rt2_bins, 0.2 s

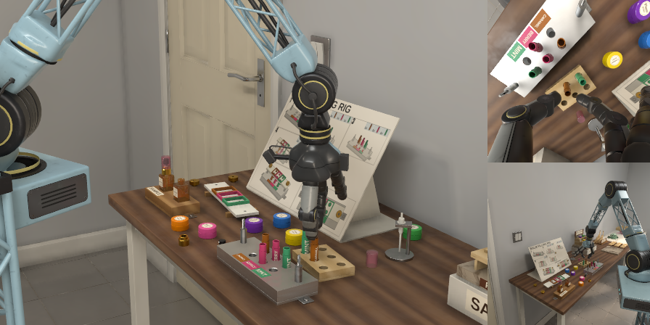R 436 -480 900, 7 2 -100, 94 34 8, 27, tips 0 -26 175, 30 124 157, 0 24 178, -30 125 157. Base. Camera -732 -1222 1452, 75 59 -30, 62 -79 0

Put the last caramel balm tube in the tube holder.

0 127 128 119 128 131 128 210 128 128 128 128 128 128 128 128 128 128 128 128 128 128 128
